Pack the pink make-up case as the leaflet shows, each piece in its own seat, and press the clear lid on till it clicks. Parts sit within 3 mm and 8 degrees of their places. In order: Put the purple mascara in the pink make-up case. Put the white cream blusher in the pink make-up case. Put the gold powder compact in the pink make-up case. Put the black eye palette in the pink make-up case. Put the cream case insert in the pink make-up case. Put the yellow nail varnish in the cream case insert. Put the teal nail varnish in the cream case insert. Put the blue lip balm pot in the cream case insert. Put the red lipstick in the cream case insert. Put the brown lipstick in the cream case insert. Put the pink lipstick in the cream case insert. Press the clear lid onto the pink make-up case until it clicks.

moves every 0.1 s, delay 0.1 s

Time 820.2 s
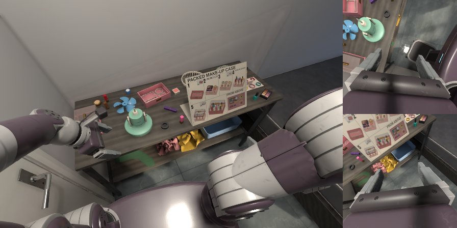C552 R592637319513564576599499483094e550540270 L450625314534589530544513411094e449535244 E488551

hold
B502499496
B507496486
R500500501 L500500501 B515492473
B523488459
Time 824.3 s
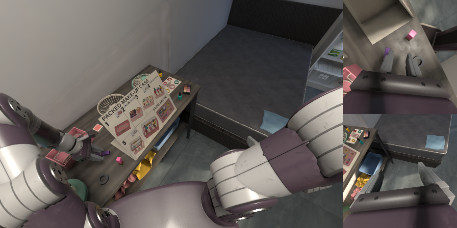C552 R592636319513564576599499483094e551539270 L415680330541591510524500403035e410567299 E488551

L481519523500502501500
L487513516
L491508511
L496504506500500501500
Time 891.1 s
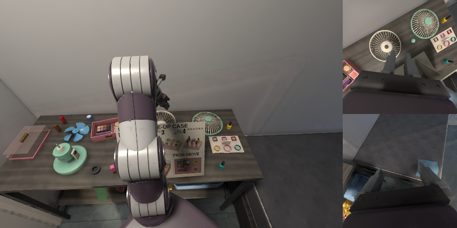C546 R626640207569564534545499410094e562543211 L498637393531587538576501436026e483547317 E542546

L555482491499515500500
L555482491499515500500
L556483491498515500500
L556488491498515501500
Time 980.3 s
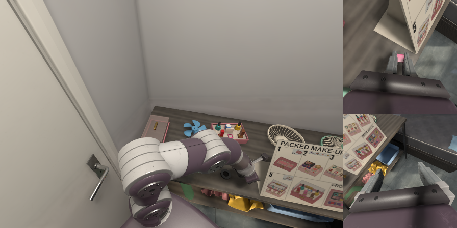C546 R626640207569564534545499411094e561543212 L600685319557582507513500401018e523588298 E542546

hold
hold
hold
L498493510500501500500e502492507
Re503498497 L497485522e504485514
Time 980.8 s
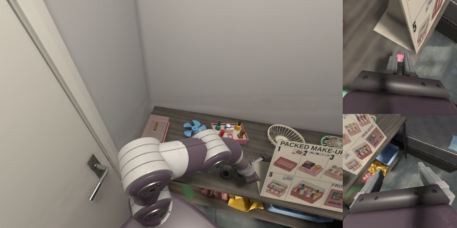C546 R626640207569564534545499411094e561543212 L600685319557582507513500401018e523588298 E542546

L496478534500502500500
L495475540500503500500
L494472544500503499500
L494474546500503499500
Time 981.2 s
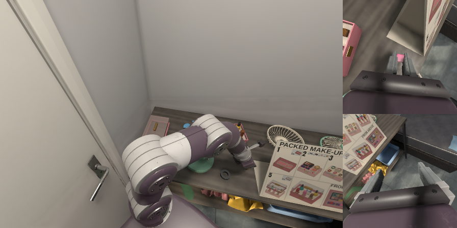C546 R626642207569564534545500411094e562544211 L599677334558582505509500400018e525582305 E542546

L494480548500503500500
L493487550500503500500
L493491552500503499500
L493492552500503499500
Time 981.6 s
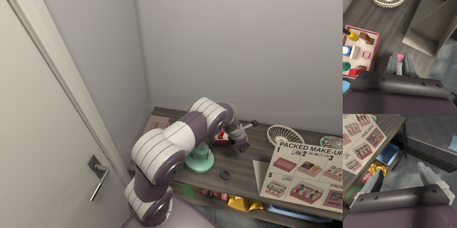C546 R626642207569564534545499411094e562544211 L597669357558581501503499400018e524578320 E542546

L493492550501503499500
L493493547
L494493540501502500500
L496494532500502500500
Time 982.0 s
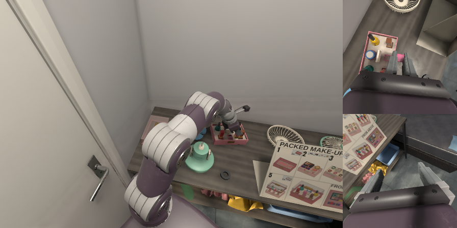C546 R626642207569564534545499411094e562544210 L595667374559581499500499400018e524582329 E542546

L497496522
L497497515501501499500
L498497508
L499498504
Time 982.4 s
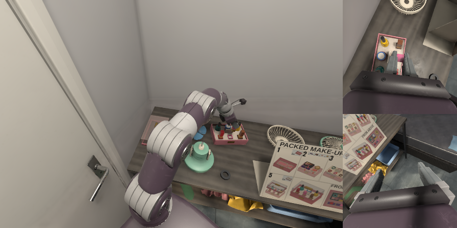C546 R626642207569564534545499411094e562544210 L594666383559581498497500400018e524586336 E542546

hold
hold
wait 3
L499498498
hold
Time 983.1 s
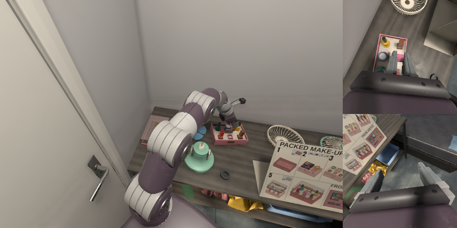C546 R626642207569564534545499411094e562544211 L594666384559581498497500400018e524586336 E542546

hold
hold
L501501498500500501500
L503503496500500502500
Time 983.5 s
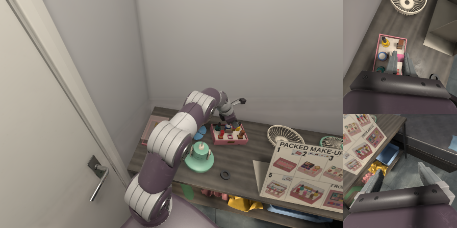C546 R626642207569564534545499411094e562544211 L594666383559581498497500400018e524586336 E542546

L502507497500499502500
L500511498
L499516499500500500500
L499520499
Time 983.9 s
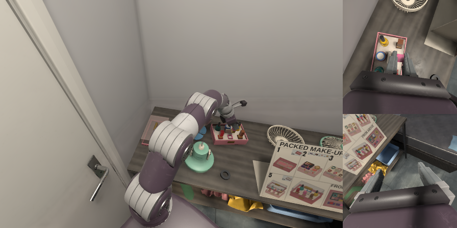C546 R626642207569564534545499411094e562544211 L595670383557582499498499400018e525588336 E542546

L499520499
L499517499
L499512499
L499508499
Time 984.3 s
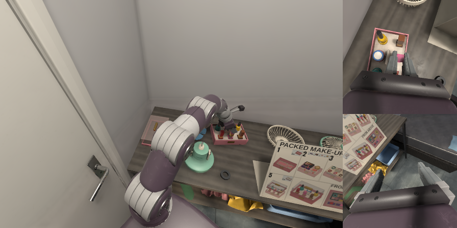C546 R626642207569564534545499411094e562544210 L595678382557582498498499400018e526594338 E542546

hold
hold
hold
hold
L499501501
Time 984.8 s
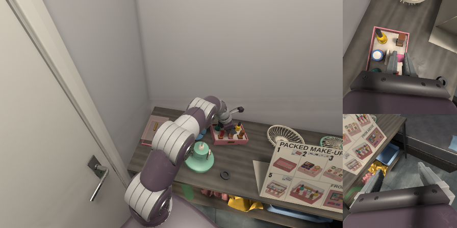C546 R626642207569564534545499411094e562544211 L595679382557582498498499400018e527595338 E542546

L499503502
L499505502
L499506500
L499507499
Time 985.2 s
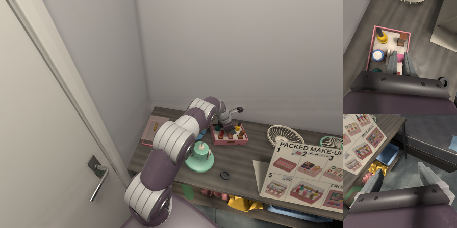C546 R626642207569564534545499411094e562544211 L595681383557582498498499400018e527596338 E542546

L499505499
L499502499
hold
hold
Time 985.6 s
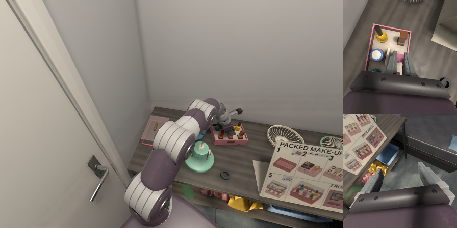C546 R626642207569564534545499411094e562544211 L595683383557582498498500400018e527598339 E542546

L499499500500500500513
hold
hold
hold
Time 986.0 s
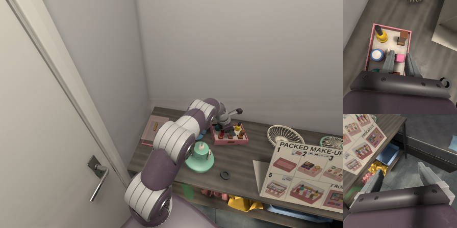C546 R626642207569564534545499411094e562544211 L595683383557582498498499400031e527598339 E542546

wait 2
L499486499
L497473500500499500500
L483467502500494500500
L466470503500489500500
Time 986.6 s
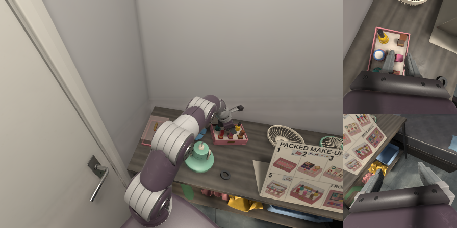C546 R626642207569564534545499411094e562544210 L594676383557582499499500400031e526594338 E542546

L453479505500485499500
L446490505500483499500
L443498506500481500500e470484487
L442501506500481500500e471488486
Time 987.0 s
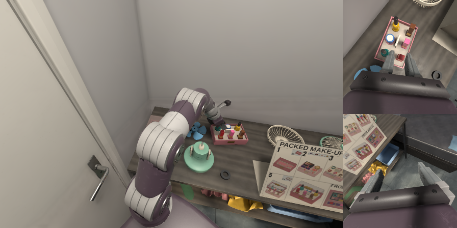C546 R626642207569564534545499410094e562544211 L575669386558581513521500402031e516581334 E542546

Re498501502 L442503505500481500500e472492486
L442503505500481500500
L442503505500481500500
L441503505500481500500
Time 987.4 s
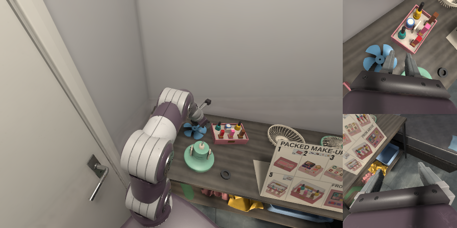C546 R626640207569564534545499411094e561543211 L552669389553580528547500412031e504576328 E542546

L441504505501481500500
L441504505501480500500
L441503505500480501500
L441503505500480501500
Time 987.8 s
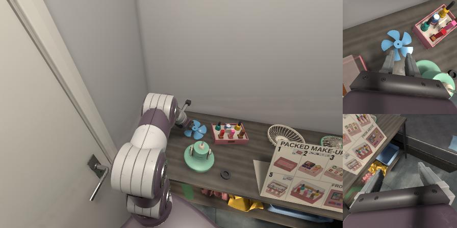C546 R626640207569564534545499411094e562543211 L525670393543579544571500430031e492575321 E542546

L442504504500481500500
L442504504501481500500e483500495
L441504504501480501500e484499498
L442503505501481501500e485500499
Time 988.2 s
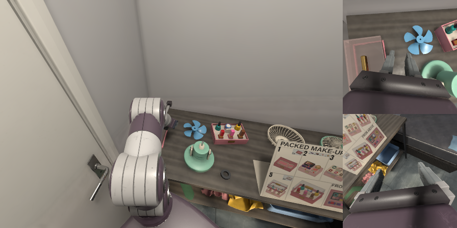C546 R626641207569564534545499411094e562544211 L504672395532578553586499449031e486576319 E542546

L449503504500483500500e486501500
L456503503500485500500e488502500
L466502502501488501500e492502500
L476502502501492501500e494501500
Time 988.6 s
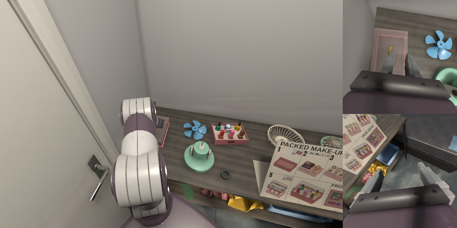C546 R626641207569564534545499411094e562544211 L483674397519578560596499471031e479576319 E542546

L486501501500495501500
L493500501
L497499500
hold
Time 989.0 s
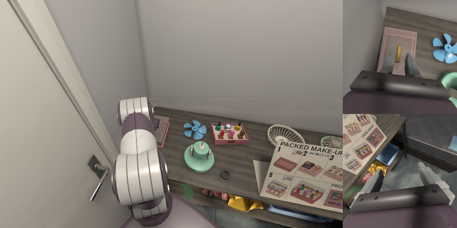C546 R626641207569564534545499411094e562544211 L479674397516578561597500475031e478576319 E542546

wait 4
L501500500
hold
hold
hold
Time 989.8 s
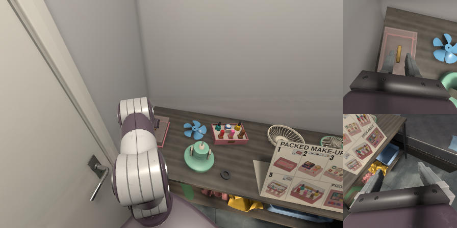C546 R626641207569564534545499411094e562544211 L479674397516578561597500475031e478576319 E542546

L502505507500499500500
L503512514500498500500
L503517514
L502518509
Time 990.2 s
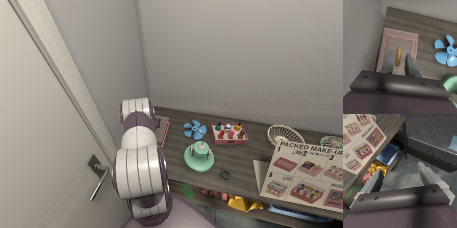C546 R626641207569564534545499411094e562544211 L480677401515578561597500477031e479579322 E542546

L501516503
L500512500
L500506499
hold
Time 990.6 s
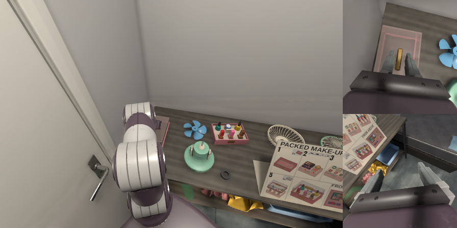C546 R626641207569564534545499411094e562544211 L480684403515578561597500477031e479586325 E542546

hold
L500499500501500500469
hold
hold
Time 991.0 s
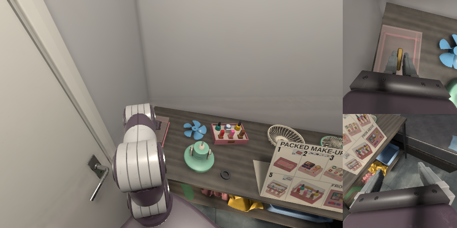C546 R626641207569564534545499411094e562544211 L480684403515577562597500477013e479586324 E542546

hold
hold
L500495499
L500490500
L500484500
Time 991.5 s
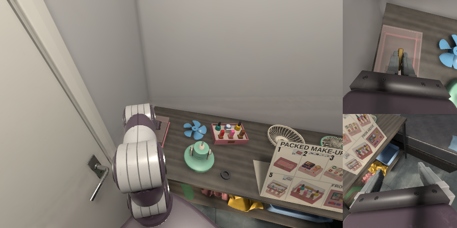C546 R626641207569564534545499411094e562544211 L480683402515577562597500477013e479586324 E542546

L501481500
L500486500
L500494500
hold
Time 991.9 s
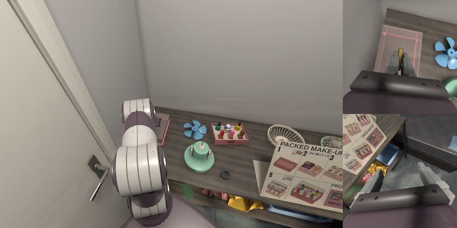C546 R626641207569564534545499410094e562544211 L480677403515578561597500477013e479580323 E542546

hold
hold
L512491499500504500500
L526484499500508500500
L539476498500512500500
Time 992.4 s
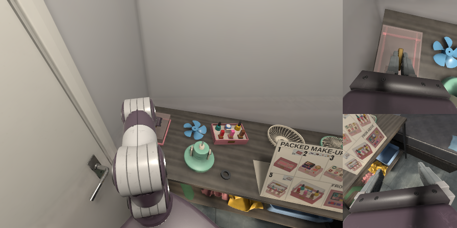C546 R626641207569564534545499411094e562544211 L483675402517578561596500473013e480579323 E542546

L547473498500515499500
L551470498500517499500
L552471498500518499500
L553473498500518499500
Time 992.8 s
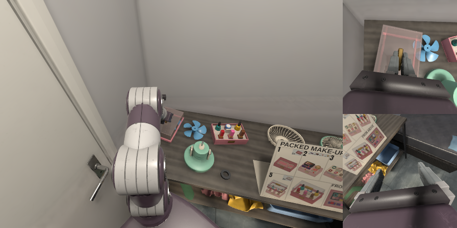C546 R626641207569564534545499410094e562544211 L502664401529578556589500454013e485570323 E542546

L554474497500519499500
L555474497500519500500
L555475497500519500500
L555475497500518499500
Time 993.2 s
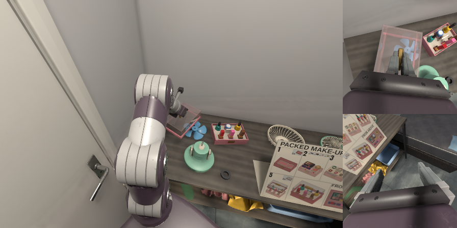C546 R626641207569564534545499410094e562544211 L524654399542578547574500433013e491562324 E542546

L555476496500518499500
L556480496500519499500
L557486496500520499500
L558492496500520499500
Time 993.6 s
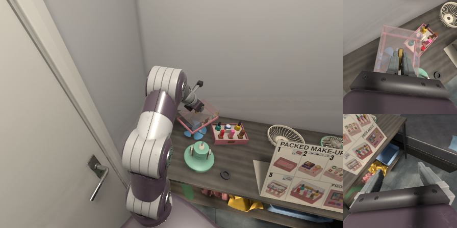C546 R626641207569564534545499411094e562544211 L547646397553578533554500416013e498558327 E542546

L559498495501520499500
L558505494501520499500
L557510494500519499500
L554513494500518499500
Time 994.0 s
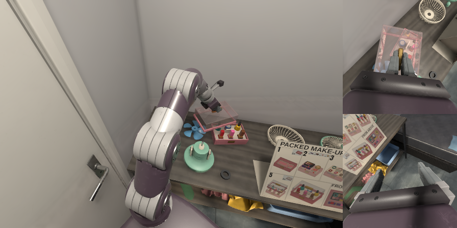C546 R626641207569564534545499411094e562544211 L573647395560578515525500403013e511567334 E542546

L550515495501517499500
L541513495501515499500
L533510496500512499500
L523506497500508499500
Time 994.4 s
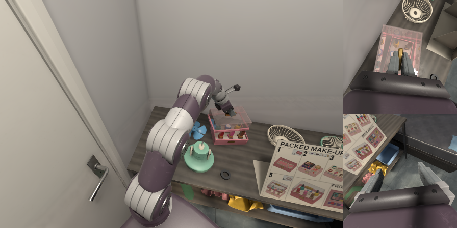C547 R626641207569564534545499411094e561544211 L589653393562578503505500400013e519576339 E542546

L514505497500505499500
L506503498
L502502499
L500501499
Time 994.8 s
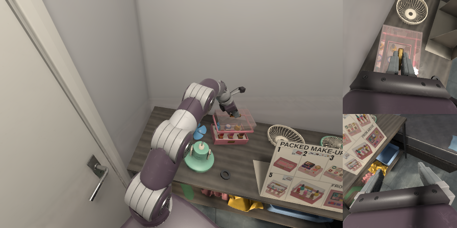C546 R626641207569564534545499411094e561544211 L595655392563578499499500400013e523582341 E542546

hold
hold
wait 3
L498498499
hold
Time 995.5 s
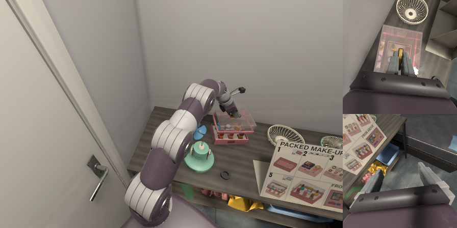C546 R626641207569564534545499411094e562544211 L595655392563578499499500400013e524582341 E542546

hold
hold
L500501498501501501500
L501503496
L501508497
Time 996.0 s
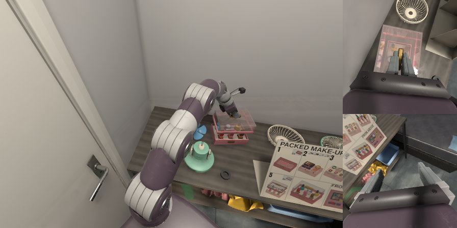C546 R626641207569564534545499411094e562544211 L595656392562578499498501400013e524582341 E542546

L500513498
L499519499
L498523499
L498523500500500500500
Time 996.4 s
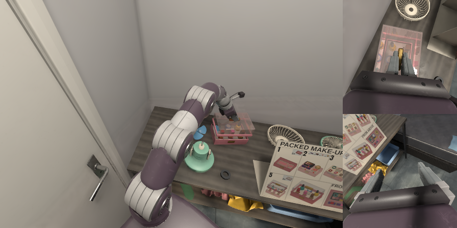C546 R626641207569564534545499411094e562544211 L595664391562578499498500400013e525587342 E542546

L498521500
L499515499
L499510498
L499506499
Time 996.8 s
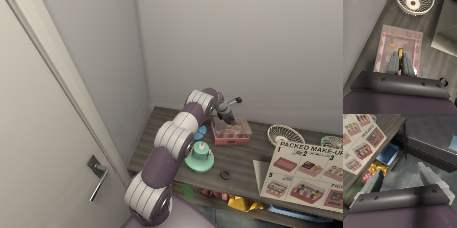C547 R626641206569564534545499411094e561544211 L595671391562578499498500400013e526591343 E542546

L499507499
hold
hold
L499507500
